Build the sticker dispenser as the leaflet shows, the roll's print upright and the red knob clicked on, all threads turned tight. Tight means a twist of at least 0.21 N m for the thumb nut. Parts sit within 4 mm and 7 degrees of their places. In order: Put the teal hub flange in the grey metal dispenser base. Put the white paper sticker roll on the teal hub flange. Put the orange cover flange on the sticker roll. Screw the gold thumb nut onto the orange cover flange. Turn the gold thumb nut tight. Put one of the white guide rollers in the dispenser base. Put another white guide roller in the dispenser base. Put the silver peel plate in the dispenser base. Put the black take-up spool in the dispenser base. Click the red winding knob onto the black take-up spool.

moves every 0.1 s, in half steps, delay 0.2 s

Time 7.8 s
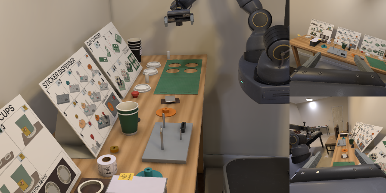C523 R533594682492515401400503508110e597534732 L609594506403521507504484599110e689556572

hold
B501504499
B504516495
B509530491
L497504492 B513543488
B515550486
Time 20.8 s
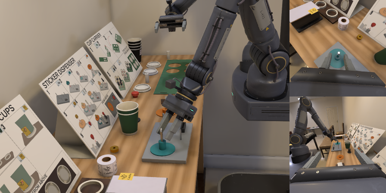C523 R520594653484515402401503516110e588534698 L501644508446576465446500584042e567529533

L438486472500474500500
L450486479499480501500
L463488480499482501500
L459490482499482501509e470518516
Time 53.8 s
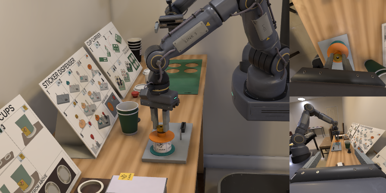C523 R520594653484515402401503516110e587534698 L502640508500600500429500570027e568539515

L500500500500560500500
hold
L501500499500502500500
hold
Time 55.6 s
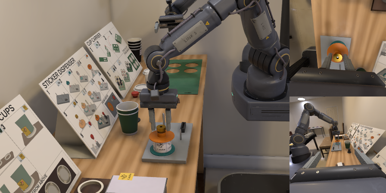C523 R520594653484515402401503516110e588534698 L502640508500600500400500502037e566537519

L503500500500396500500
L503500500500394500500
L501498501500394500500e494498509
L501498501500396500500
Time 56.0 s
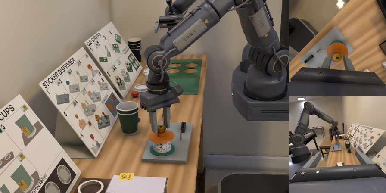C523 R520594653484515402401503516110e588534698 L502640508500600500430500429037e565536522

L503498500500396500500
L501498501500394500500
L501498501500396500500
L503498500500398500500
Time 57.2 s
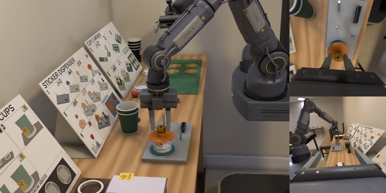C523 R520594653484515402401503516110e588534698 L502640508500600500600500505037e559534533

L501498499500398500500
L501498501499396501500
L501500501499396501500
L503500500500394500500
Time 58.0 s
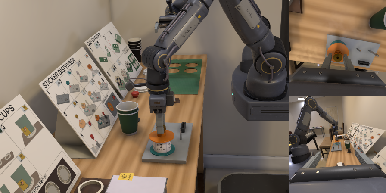C523 R520594653484515402401503516110e588534698 L502640508500600500492500600037e553534545

L504500501500426500500e454528575
L503500500500434500500e434552601
L499498501499460501500e450546577
L497496500
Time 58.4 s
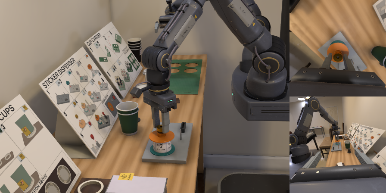C523 R520594653484515402401503516110e588534698 L502640508500600501433500574037e543541561

hold
hold
L503500500500500500485
Le494508506
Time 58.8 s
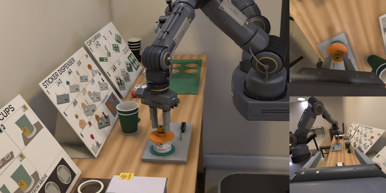C523 R520594653484515402401503516110e588534698 L502640508500600500425500566037e541543565

hold
hold
L501498499
hold
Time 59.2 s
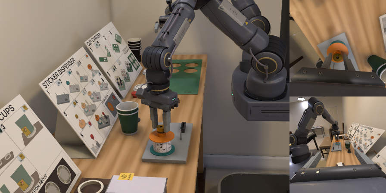C523 R520594653484515402401503516110e588534698 L502640508500600500425500566029e540544566

hold
Le492508509
L500498500500506500490
L500498500500540500500
L500498500500580500500e514486480
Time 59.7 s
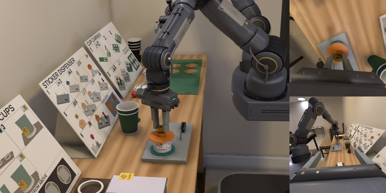C523 R520594653484515402401503516110e587534698 L502640508500600500426500567029e539544567

L500498500500600500500
L500498500500606500500e527474459
L500498500500608500500
L500498500501606501500
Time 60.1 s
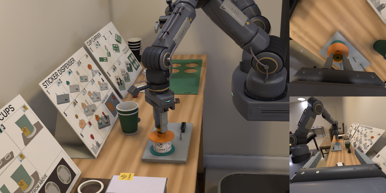C523 R520594653484515402401503516110e588534698 L502640508500600500476500597028e544540560

L500498500501606501500
L500498500501606501500
L500498500501606501500
L500498500500606500500
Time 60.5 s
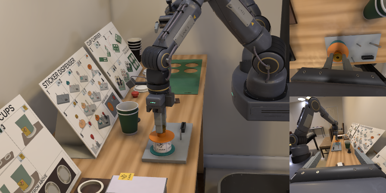C523 R520594653484515402401503516110e588534698 L502640508500600500561500579028e549536552

L500498500500606500500
L500498500501606501500
L500498500500606500500
L500498500500604500500
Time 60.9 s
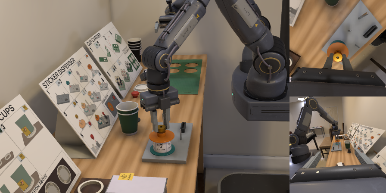C523 R520594653484515402401503516110e588534698 L502640508500600500598500521028e553534545

L500498500500604500500
L500498500500606500500
L500498500501608499500
L500498500500608500500
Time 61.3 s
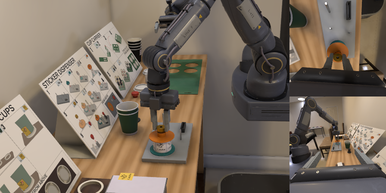C523 R520594653484515402401503516110e587534698 L502640508500600500583500445028e557533538

L500498500500604500500
L500498500500604500500
L500498500501606501500
L500498500501604501500
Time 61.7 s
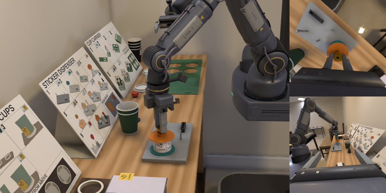C523 R520594653484515402401503516110e587534698 L502640508501600500518500402028e559534533

L500498500501604501500
L500498500501604501500
L500498500501608501500
L500498500500606500500
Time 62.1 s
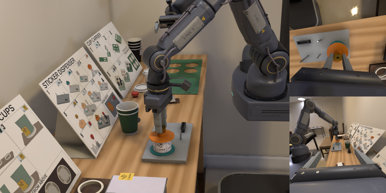C523 R520594653484515402401503516110e588534698 L502640508500600500434500425028e561534528

L500498500500606500500
L500498500500606500500
L500498500500606500500
L500498500500606500500
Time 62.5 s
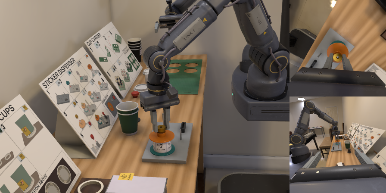C523 R520594653484515402401503516110e587534698 L502640508500600500401500485028e563535525

L500498500500604500500
L500498500500606500500
L500498500500604500500
L500498500500600500500
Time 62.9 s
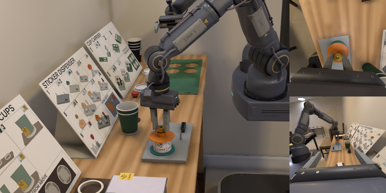C523 R520594653484515402401503516110e587534698 L502640508500600500421500561028e565536521

L500498500500568500500
hold
hold
hold
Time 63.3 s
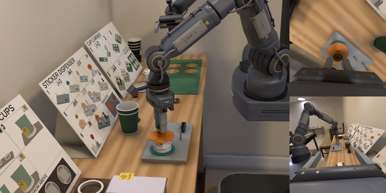C523 R520594653484515402401503516110e587534698 L502640508500600500468500595028e566537519

L500498500500500500510
L500498500500500500509
hold
hold
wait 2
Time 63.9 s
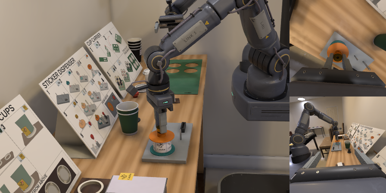C523 R520594653484515402401503516110e588534698 L502640508500600500469500595034e566537519

L504498501
hold
L503498500500480500500
L503498500500438500500
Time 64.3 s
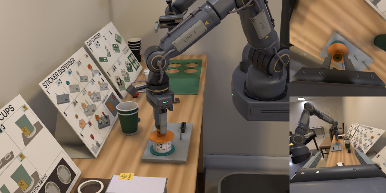C523 R520594653484515402401503516110e588534698 L502640508500600500468500595037e566537519

L501498501499406501500
L503500500499396501500e489492523
L503500500500394500500
L501498501500394500500
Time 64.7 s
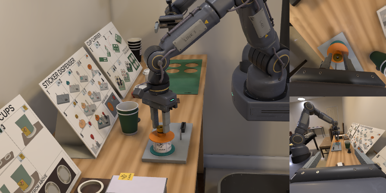C523 R520594653484515402401503516110e588534698 L502640508500600500415500552037e565536522

L501498501500394500500
L503498500500394500500
L503498500500396500500
L501498501500394500500
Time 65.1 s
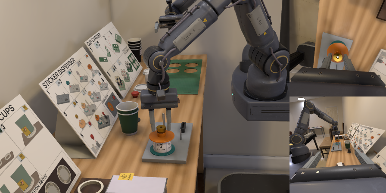C523 R520594653484515402401503516110e588534698 L502640508500600500401500485037e563535526

L501498501500392500500
L501498499500392500500
L501498499500398500500
L501498501500396500500
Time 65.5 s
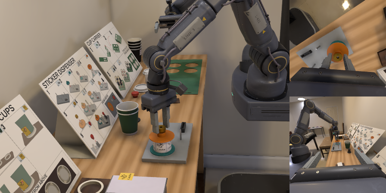C523 R520594653484515402401503516110e588534698 L502640508500600500444500417037e561534529

L501500501500396500500
L503500500500394500500
L503498500500398500500
L501498501500396500500
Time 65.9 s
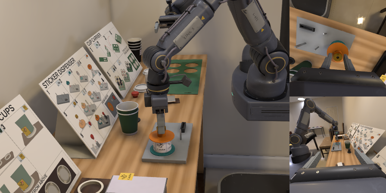C523 R520594653484515402401503516110e588534698 L502640508500600500519500402037e559534533

L501498501500394500500
L503498500500396500500
L503498500500394500500e482502533
L501500501500394500500
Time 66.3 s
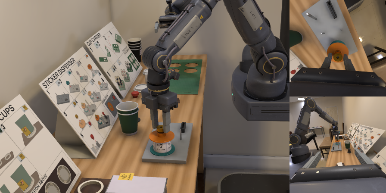C523 R520594653484515402401503516110e588534698 L502640508500600500583500445037e557533538

L500498500500394500500
L501498499500396500500
L503498500500394500500
L503500500500396500500
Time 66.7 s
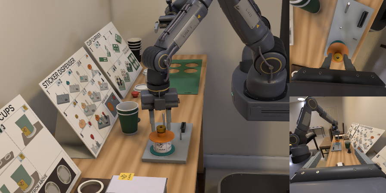C523 R520594653484515402401503516110e588534698 L502640508500600500597500523037e553534545

L501500501500396500500
L501498501500398500500
L503498500500398500500
L503498500500396500500
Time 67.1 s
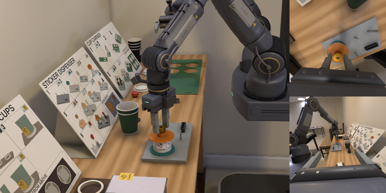C523 R520594653484515402401503516110e588534698 L502640508500600500552500586037e549536552

L501500501500394500500
L501500499499394499500
L501498499500394500500
L503498500500396500500e471530544
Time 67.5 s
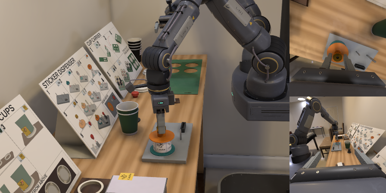C523 R520594653484515402401503516110e588534698 L502640508500600500475500597037e544540560

L504500501500416500500e466538548
L501500501500460500500
L501498499500490500500
hold
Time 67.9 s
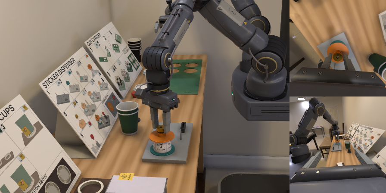C523 R520594654484515402401503516110e588534698 L502640508500600500425500566037e538546568

hold
L501500501500500500484
hold
hold
hold
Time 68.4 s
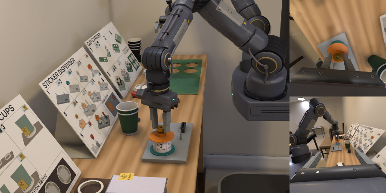C523 R520594653484515402401503516110e588534698 L502640508500600500425500566037e538546568

L501498499
hold
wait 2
L501498499500520500490
L501498499500562500500
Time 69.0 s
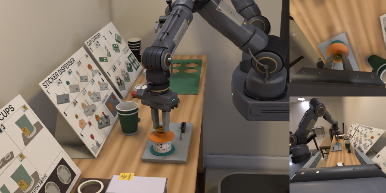C523 R520594653484515402401503516110e588534698 L502640508500600500426500568028e538546568

L501498499500594500500
L500498500500604500500
L500498500500604500500
L500498500501604501500
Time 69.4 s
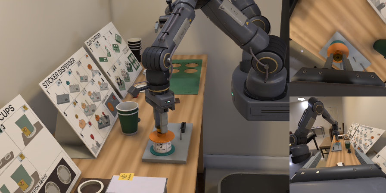C523 R520594653484515402401503516110e587534698 L502640508501600500477500597028e542542563

L500498500501606501500
L500498500501604501500
L500498500501604501500
L501498501501606501500
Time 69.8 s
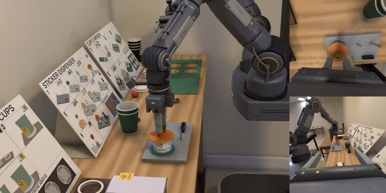C523 R520594653484515402401503516110e587534698 L502640508500600499562500579028e547537555

L501498501501604501500
L501498501501606501500
L501498501500606500500
L501498501500606500500e511498474
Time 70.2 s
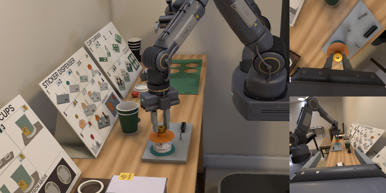C523 R520594653484515402401503516110e587534698 L502640508500600500598500521028e552534547

L501498501501604499500
L501498501501604499500
L501498501501606499500
L501498501500606500500
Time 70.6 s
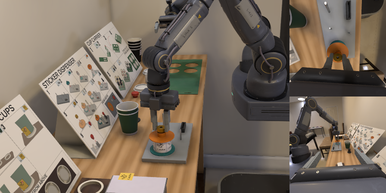C523 R520594653484515402401503516110e587534698 L502640508500600500583500444028e555534541

L501498501500602500500
L503498500500606500500
L503498500500606500500
L503498500500604500500
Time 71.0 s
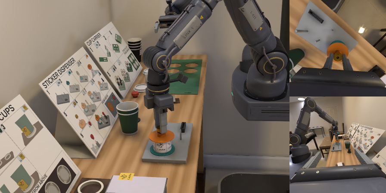C523 R520594653484515402401503516110e587534698 L502640508500600500507500400028e558534535

L503498500500604500500
L503498500500606500500
L503498500500606500500
L503498500500606500500
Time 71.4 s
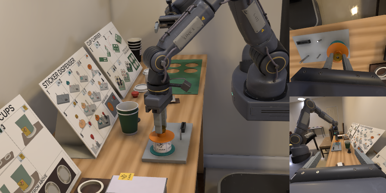C523 R520594653484515402401503516110e588534698 L502640508500600500442500419028e561534530

L503498500500604500500
L503498500500604500500
L503498500500604500500
L501498499500604500500
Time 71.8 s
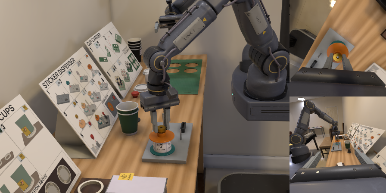C523 R520594653484515402401503516110e588534698 L502640508500600500401500486028e563535526

L501498499500606500500
L501498499500604500500
L501498499500604500500
L500498500500604500500
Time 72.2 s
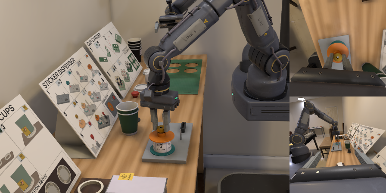C523 R520594653484515402401503516110e588534698 L502640508500600500421500562028e565536522

L500498500500586500500
L500498500500544500500
hold
hold
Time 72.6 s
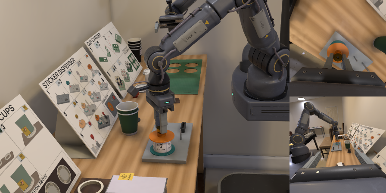C523 R520594653484515402401503516110e587534698 L502640508500600500468500595028e566537519

L500498500500500500510
L500498500500500500509
hold
hold
hold
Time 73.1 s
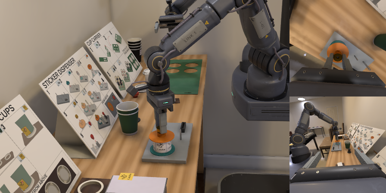C523 R520594653484515402401503516110e587534698 L502640508500600500469500595028e566537519

hold
L504498501
hold
L503498500500494500500
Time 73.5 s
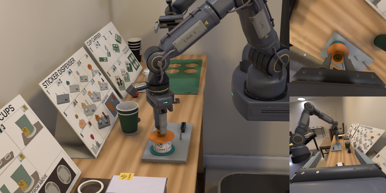C523 R520594653484515402401503516110e587534698 L502640508500600500469500595037e566537519

L501500501500460500500
L501500501499420501500
L501498501499398501500e489492523
L501498501500396500500
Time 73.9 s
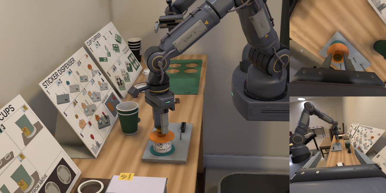C523 R520594653484515402401503516110e587534698 L502640508500600500441500581037e565536521

L501498501500396500500
L503498500500396500500
L503498500500396500500
L503498500500394500500
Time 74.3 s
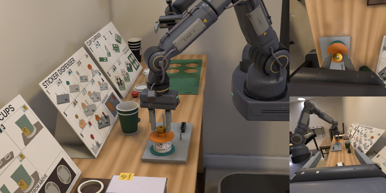C523 R520594653484515402401503516110e587534698 L502640508500600500401500514037e563535525

L500498500500394500500
L501498501500392500500
L503498500500394500500
L503500500500398500500
